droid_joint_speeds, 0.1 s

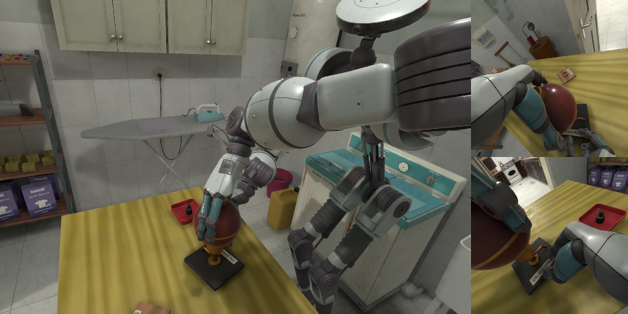R joints 43 21 -52 122 2 -75 111, 579 133 35, 19 74 -65, 86 -45 -26, 12, tips 21 35 153, 23 80 155, 9 54 93. L joints -43 141 55 126 67 -92 141, 616 186 181, 0 1 -100, -59 -81 -1, 119, tips 21 23 147, 30 -138 149, 6 -139 150. Torso joints 467. Camera 778 709 639, -31 -83 -45, -95 31 9

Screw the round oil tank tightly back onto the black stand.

[0.00, 0.00, 0.00, 0.00, 0.00, 0.00, 0.00, 0.78, 0.000, 0.000, 0.000, 0.000, 0.000, 0.000, 0.000, 0.000, 0.000, 0.02, 0.00, 0.02, 0.00, 0.04, 0.01, -0.06, 0.00, 0.000, 0.000, 0.000, 0.000, 0.000, 0.000, 0.000, 0.000, 0.000, 0.000]
